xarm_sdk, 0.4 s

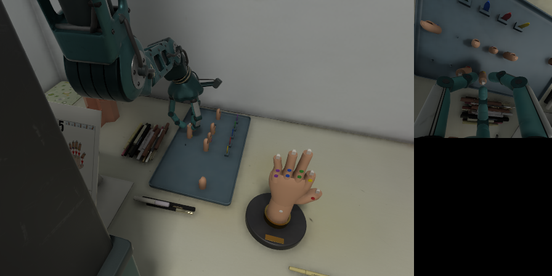R 418 -9 57, -8 -14 -99, -98 17 6, 25, tips 0 -21 152, 18 10 152, -18 10 152. Base. Camera -163 -214 553, 72 19 -67, 28 -96 3
arm.set_servo_cartesian([418.4, -8.7, 56.8, 176.7, -8.6, -99.1])
arm.set_gripper_position(142)
arm.move_thumb(0.0, -20.5, 152.1)
arm.move_index(17.9, 10.3, 152.1)
arm.move_middle(-17.9, 10.3, 152.2)
base.move(0.0, 0.0, 0.0)

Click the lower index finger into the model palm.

arm.set_servo_cartesian([416.7, -8.6, 44.3, 176.7, -8.6, -99.1])
arm.set_gripper_position(143)
arm.move_thumb(0.0, -20.6, 152.1)
arm.move_index(17.4, 9.9, 152.1)
arm.move_middle(-17.9, 10.7, 152.2)
base.move(0.1, 0.0, 0.0)
